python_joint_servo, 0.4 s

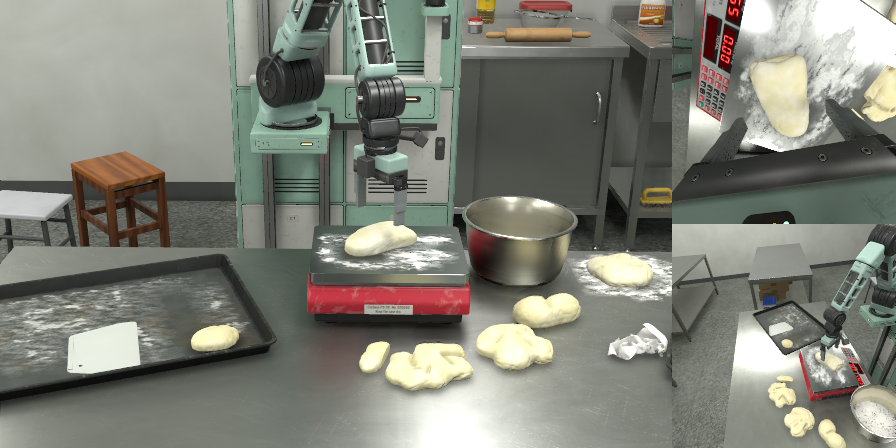R joints -38 28 -11 121 10 32 72, 589 76 991, 0 0 -100, 80 60 0, 110. Torso joints 741. Camera 2272 35 1661, -92 -2 -38, -3 100 0
arm.servo_j([-0.657, 0.480, -0.201, 2.120, 0.175, 0.555, 1.258])
arm.gripper.move(0.110)
torso.move(0.741)

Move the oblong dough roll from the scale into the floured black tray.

arm.servo_j([-0.620, 0.585, -0.154, 2.129, 0.201, 0.440, 1.197])
